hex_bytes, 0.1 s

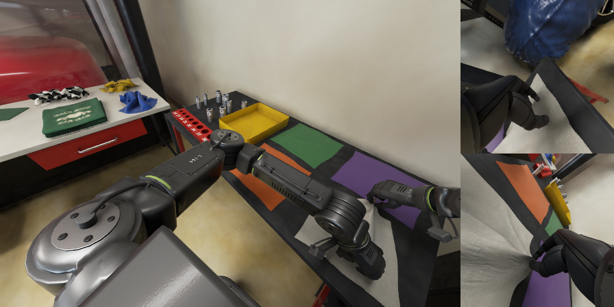R 450 444 240, 21 97 15, -58 -1 81, 0, tips 13 33 103, 14 46 104, 6 38 53, -9 36 47, -18 35 43. L 304 470 91, 18 97 19, -70 -1 71, 19, tips 12 -18 104, 13 -61 106, 6 -36 62, -8 -34 55, -18 -33 50. Base. Head 36 44. Camera 509, 0 69 72, 100 0 0

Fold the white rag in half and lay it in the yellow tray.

7F78007D3800800800FFF8008008008008008008008008008008008008008008007F67FE7E7800800800B79800800800800800800800800800800800800800800800800800800800800
